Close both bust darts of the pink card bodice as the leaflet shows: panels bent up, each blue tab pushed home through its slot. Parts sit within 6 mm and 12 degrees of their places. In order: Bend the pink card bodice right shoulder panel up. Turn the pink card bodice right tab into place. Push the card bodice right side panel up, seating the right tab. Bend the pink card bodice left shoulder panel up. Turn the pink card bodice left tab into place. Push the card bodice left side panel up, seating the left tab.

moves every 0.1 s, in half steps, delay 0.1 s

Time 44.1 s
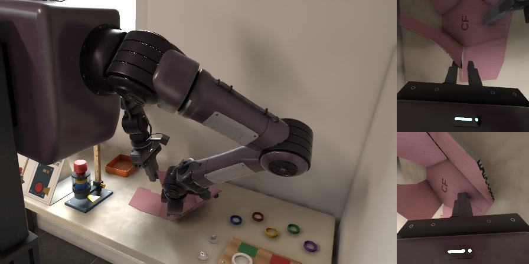C522 R497658467499583555502555417000e550558386 L476641485531595511464522409022e398535506

hold
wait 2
L490498508497490501540
L483494518494478503540
L475488523489464503540
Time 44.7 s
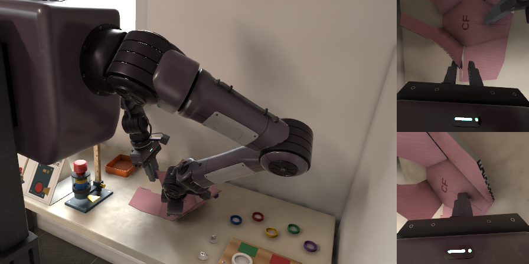C522 R497658467499583555501555417000e550558387 L475641486530595511467521408022e397535506

L470480524486448504540
L470472519484436507540
L472470512482430508540
L477486480480424507528
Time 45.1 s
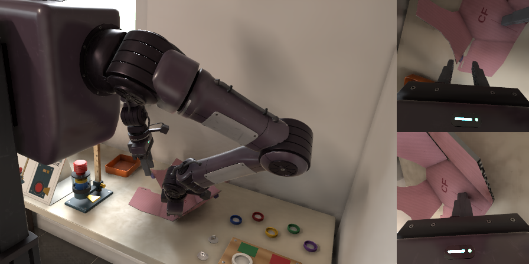C522 R497658467499583555502555417000e550558386 L470637491523597511503511401045e392535507

L482506448479422508500
L487524439479422508500
L490540443481422509500
L490554454481422509500e519550483
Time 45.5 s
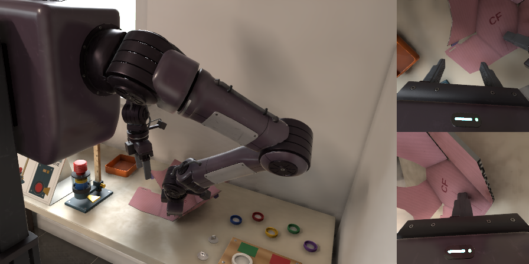C522 R497658467499583555501555417000e550558387 L466637482512599505558498418073e394542506

L491562467480422507500e508550482
L493564477480422507500
L495560485480428507500
L497548494489456503500
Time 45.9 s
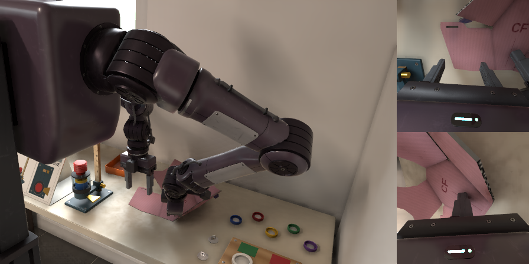C522 R497658467499583555501555417000e550558387 L464650474505600495594494466073e397553502

L498532499497484501500
L498518499
L500508500
L499504502
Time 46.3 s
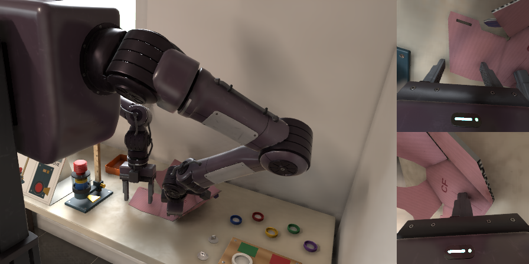C522 R497658467499583555501555417000e550558387 L464658473504599490599494487073e396559499

hold
hold
L507504500504502498500
L517504498506500497500
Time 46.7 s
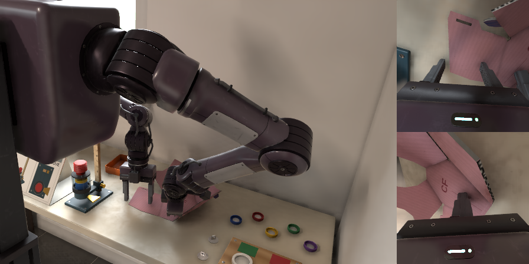C522 R497658467499583555501555417000e550558387 L464658473504599491599495487073e397559499

L522502499509500496500
L517502498510500494500
L510500499510500494500
L508496498511500493500
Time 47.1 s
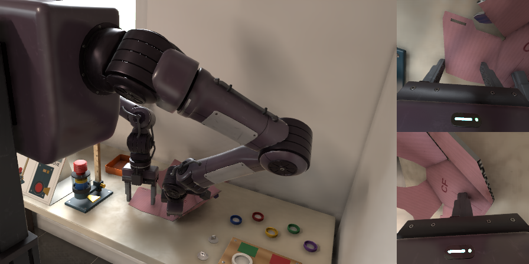C522 R497658467499583555501555417000e550558387 L466659473504600498599496487074e400559498

L507494500513500494500
L508494498513500494500
L508496498513500494500
L508494498511500493500
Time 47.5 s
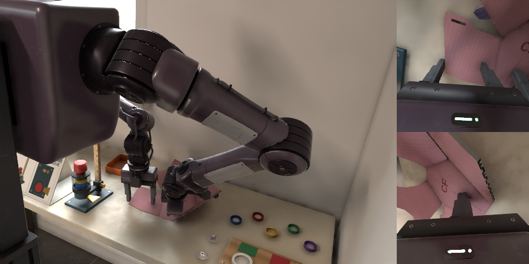C522 R497658467499583555502555417000e550558387 L466658473505600506599495487074e401559498

L509492501510498492500
L509492501511494490500
L509490501507492488500
L508486502503490488500
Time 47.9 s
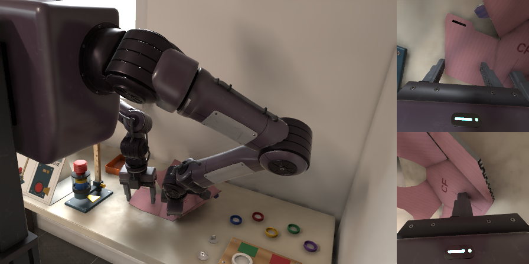C522 R497658467500583555501555417000e550558387 L466657474509598517599493489074e401560497

L509478501495490488500
L511474502491492488500
L510476499490498485500
L510476499490500485500
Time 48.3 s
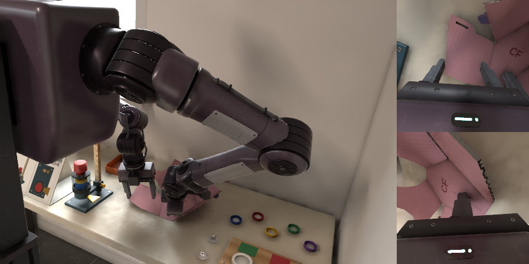C522 R497658467500583555501555417000e550558387 L467654474515598516599486496074e396559499

L513474501489500487500
L516470500488500488500
L521464501491498488500
L526462504494496487500
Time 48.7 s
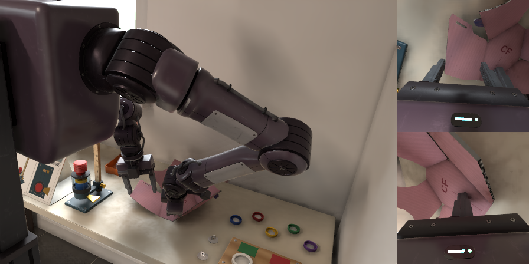C522 R497658467500583555502555417000e550558387 L467649474521597509598479497074e389556501

L530462508497496485500e487486506
L530466513503496483500e487486506
L524470510505496484500e485490505
L519474504502498485500
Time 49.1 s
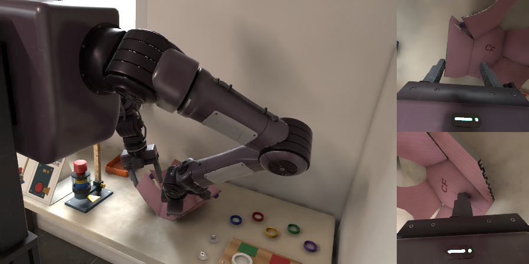C522 R497658467499583555501555417000e550558387 L473640476531595507595469501073e387553503

L515480502501500487500
L512484500500500488500
L510488499
L510492499
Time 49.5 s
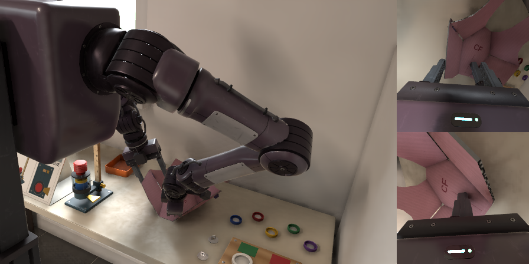C522 R497658467499583555501555417000e550558387 L477636476540591508592460501073e383553503

L507494500
R497516498
R497506498 L493496500
R497494498 L480496502
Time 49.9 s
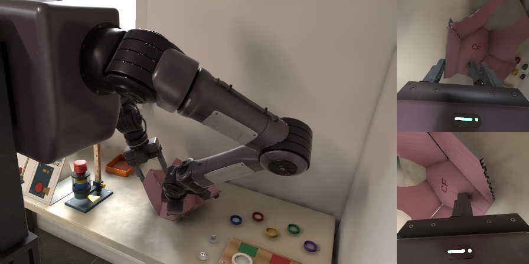C522 R497658467499583555501555417000e550558387 L477635476540591508592460501073e384552503

R497492498 L479498499
R497492498 L488500497
hold
L497500498
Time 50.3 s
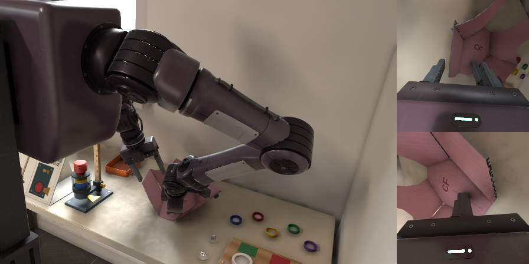C522 R496656467499584554502554416000e550558386 L475635476541591508591459502073e380552503

hold
hold
R495468488500500500540 L492478498
R491434476500498500540e517464475 L489456496
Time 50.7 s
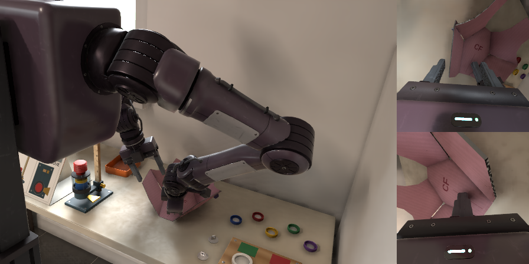C522 R496656466499584554502554416000e550557386 L475635476540591508591459502073e380552503

R490414466500492500540e521450464 L488444493
R492408463500484500540 L486440492
R496406460500470500540 L487436495
R497408461500458500534 L487438495
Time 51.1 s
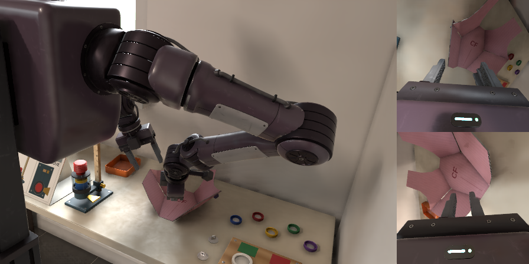C522 R495636459494584554510554417033e554547377 L472622475541591508591459502073e379547505

R500420465500456500500 L487446495e500468507
R504436470500460500500 L490456497
R502460480500472500500 L495474497
R501482491500486500500 L497488498
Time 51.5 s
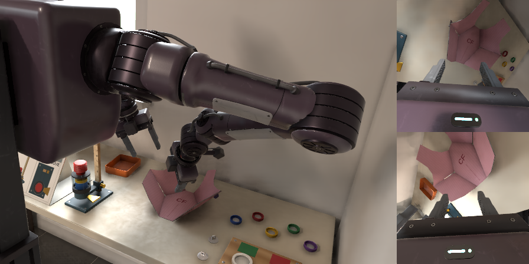C522 R495620452478584550534555424060e555534362 L470611474541591508591459502073e378541507

R499494497
hold
L497500498
hold
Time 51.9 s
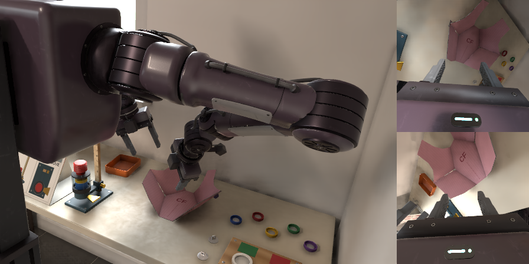C522 R495619451476584549537555425060e554533360 L470610474540591508591459502073e378540507

hold
hold
hold
hold
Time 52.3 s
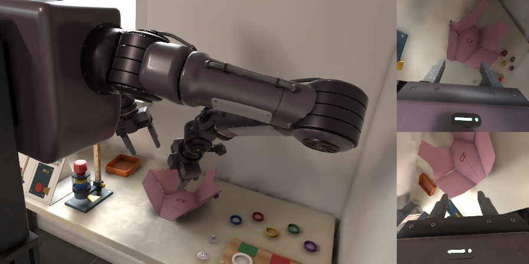C522 R495619451476584549537555425060e554533360 L470610474540591508591459502073e378540507

hold
hold
hold
hold
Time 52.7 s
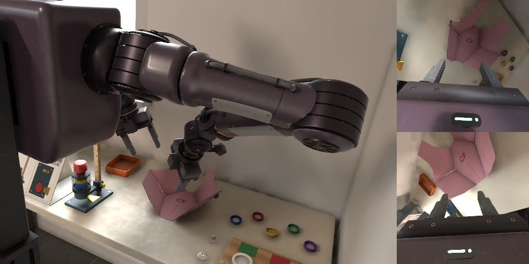C522 R495619451476584549537555425060e554533360 L470610474540591508591459502073e378540507

done
